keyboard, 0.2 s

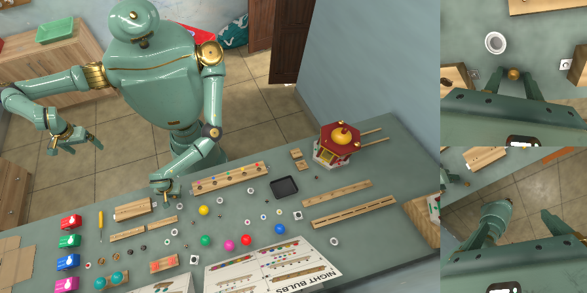R -634 733 455, 0 100 1, -99 0 -11, 110. L -341 1027 343, 0 100 0, -100 0 6, 44. Base. Camera 1042, -10 86 50, 99 11 0

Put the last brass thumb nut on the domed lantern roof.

L> f1 x40
